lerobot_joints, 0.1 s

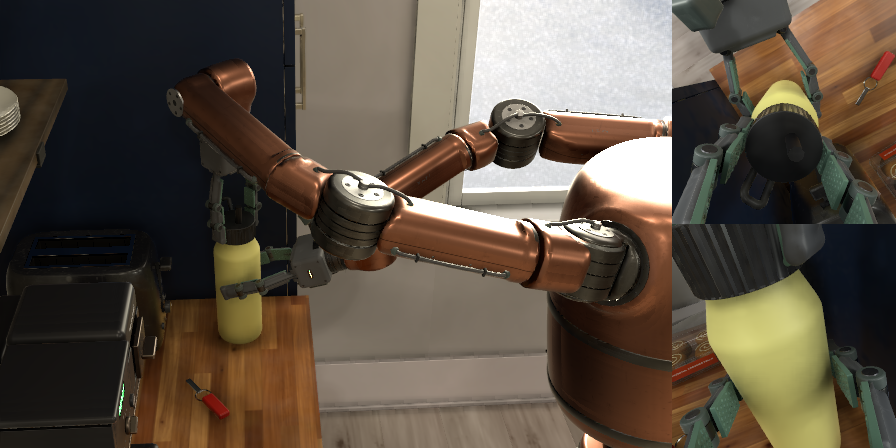R joints 110 -11 -90 50 -147 41 -91, 633 454 129, 75 57 -33, 60 -80 0, 80. L joints 96 75 -77 58 -79 103 7, 631 452 245, 0 -1 -100, -4 100 -1, 68. Torso joints 392. Camera -467 1400 1122, 57 -63 -52, -74 -68 1
{"right_j1.pos": 110.1, "right_j2.pos": -11.1, "right_j3.pos": -90.2, "right_j4.pos": 50.3, "right_j5.pos": -146.9, "right_j6.pos": 41.5, "right_j7.pos": -91.2, "right_grip.pos": 58, "left_j1.pos": 96.4, "left_j2.pos": 74.5, "left_j3.pos": -77.3, "left_j4.pos": 57.7, "left_j5.pos": -78.7, "left_j6.pos": 102.6, "left_j7.pos": 7.2, "left_grip.pos": 49, "t1.pos": 391.9}

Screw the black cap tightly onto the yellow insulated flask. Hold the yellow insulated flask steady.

{"right_j1.pos": 110.0, "right_j2.pos": -11.3, "right_j3.pos": -90.1, "right_j4.pos": 49.8, "right_j5.pos": -146.3, "right_j6.pos": 41.2, "right_j7.pos": -91.7, "right_grip.pos": 47, "left_j1.pos": 95.8, "left_j2.pos": 74.3, "left_j3.pos": -76.1, "left_j4.pos": 57.8, "left_j5.pos": -79.9, "left_j6.pos": 103.0, "left_j7.pos": -21.6, "left_grip.pos": 36, "t1.pos": 391.8}
